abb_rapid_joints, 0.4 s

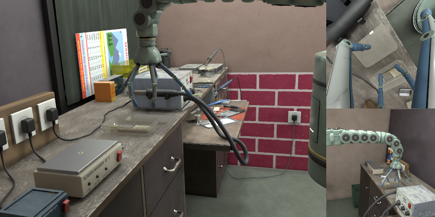R joints 8 28 2 1 0 29 -102, 670 -123 78, 3 0 -100, 0 100 0, 95, tips 0 -57 191, 138 -45 165, 31 42 191, -31 43 191, -133 -43 170. Torso joints 143. Camera 239 988 361, 31 -92 -25, -95 -31 -5
MoveAbsJ [7.7,28.3,2.3,1.2,-0.1,29.5,-102.1], vmax, fine, tool0;
g_MoveTo 95.2;
Set_thumb [0.0,-56.8,191.2];
Set_index [137.8,-44.8,165.4];
Set_middle [30.6,42.1,191.5];
Set_ring [-30.9,42.6,191.3];
Set_little [-133.0,-43.2,170.5];
Set_torso [143.2];

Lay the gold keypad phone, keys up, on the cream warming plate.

MoveAbsJ [3.4,29.1,-0.3,-0.4,0.0,30.7,-92.6], vmax, fine, tool0;
g_MoveTo 66.1;
Set_thumb [0.0,-43.2,191.2];
Set_index [138.0,-44.6,165.3];
Set_middle [21.8,29.9,191.5];
Set_ring [-22.1,29.8,191.3];
Set_little [-138.3,-44.6,165.2];
